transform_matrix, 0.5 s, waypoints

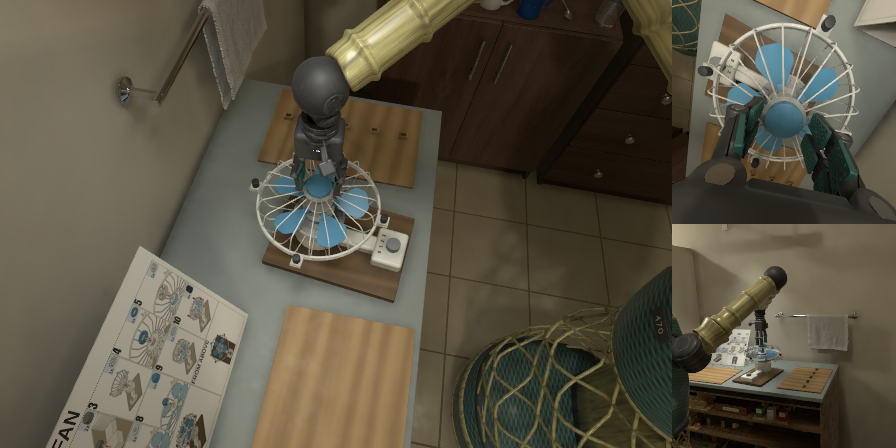R 806 -193 235, 0 0 -100, 100 3 0, 60. Base. Camera 721 311 939, 5 -50 -86, -99 -16 4
matrix: -0.034 0.999 0.005 0.806 0.999 0.034 -0.005 -0.193 -0.005 0.005 -1.000 0.235; gripper: 0.060
base: 0.000 0.000 0.000

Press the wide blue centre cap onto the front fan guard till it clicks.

matrix: -0.034 0.999 0.003 0.806 0.999 0.034 -0.005 -0.193 -0.005 0.003 -1.000 0.234; gripper: 0.003
